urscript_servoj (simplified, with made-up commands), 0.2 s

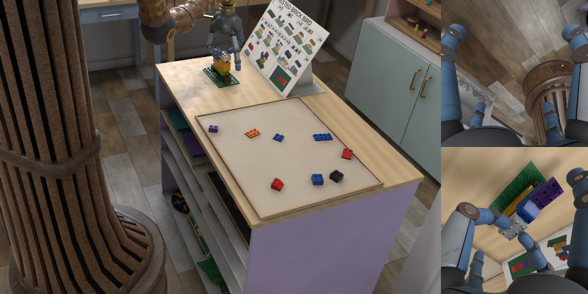R joints -27 25 34 77 -14 -99 30, 704 -196 895, 0 0 -100, 81 -59 0, 24, tips 0 -22 163, 115 0 177, 0 22 163, -116 0 177. L joints -32 24 105 69 -26 -64 85, 429 493 640, 0 0 -100, 85 -53 0, 195, tips 0 110 179, 110 0 179, 0 -110 179, -110 0 179. Torso joints 572. Base. Camera -848 -930 1787, 71 33 -62, 46 -89 5
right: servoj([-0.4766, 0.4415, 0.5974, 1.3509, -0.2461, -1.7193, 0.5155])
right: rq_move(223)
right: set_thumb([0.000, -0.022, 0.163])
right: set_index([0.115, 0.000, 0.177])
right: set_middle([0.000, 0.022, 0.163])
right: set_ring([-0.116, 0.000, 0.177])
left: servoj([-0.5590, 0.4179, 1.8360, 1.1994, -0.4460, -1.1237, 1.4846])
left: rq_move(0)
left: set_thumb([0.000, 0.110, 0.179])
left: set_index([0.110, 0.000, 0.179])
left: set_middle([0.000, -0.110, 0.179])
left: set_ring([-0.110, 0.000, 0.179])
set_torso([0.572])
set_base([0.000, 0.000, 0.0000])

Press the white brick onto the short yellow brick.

right: servoj([-0.4765, 0.4396, 0.5974, 1.3442, -0.2446, -1.7098, 0.5174])
right: rq_move(242)
right: set_thumb([0.000, -0.005, 0.150])
right: set_middle([0.000, -0.003, 0.144])
right: set_ring([-0.115, 0.000, 0.177])
set_base([0.000, 0.000, 0.0002])
